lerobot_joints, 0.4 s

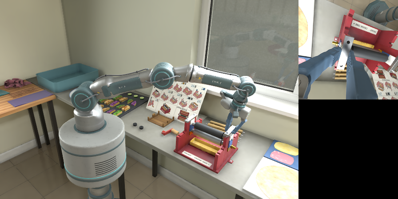R joints 130 66 35 5 88 -58, -418 -575 191, 17 6 -98, 94 30 18, 21. Torso joints 214. Base. Camera -1060 299 838, 77 -48 -43, -53 -85 0
{"j1.pos": 129.8, "j2.pos": 65.8, "j3.pos": 35.1, "j4.pos": 5.4, "j5.pos": 87.6, "j6.pos": -58.0, "grip.pos": 23, "t1.pos": 214.1, "forward.pos": 0.0, "left.pos": 0.0, "turn_left.pos": 0.0}

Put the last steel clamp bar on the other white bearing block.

{"j1.pos": 129.9, "j2.pos": 67.3, "j3.pos": 34.1, "j4.pos": 5.6, "j5.pos": 87.7, "j6.pos": -58.2, "grip.pos": 11, "t1.pos": 214.1, "forward.pos": -0.2, "left.pos": 0.0, "turn_left.pos": 0.0}
